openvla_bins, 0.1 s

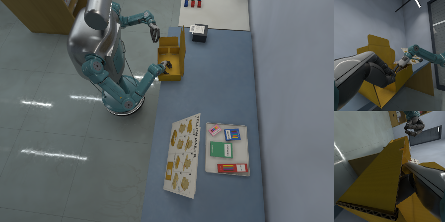R 19 -309 1316, 54 29 79, 7 -95 30, 50, tips 14 14 124, 21 79 126, 4 79 126. L -95 -544 1328, -4 97 23, -67 -20 71, 0, tips 14 -39 123, 21 -48 125, 4 -49 125. Base. Camera 1920, -3 -35 -93

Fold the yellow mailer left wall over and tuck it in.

128 128 128 128 128 128 134 128 128 128 128 128 128 128 128 128 124 127 133 120 117 122 0 128 128 128 128 128 128 128 128 128 128 128 128
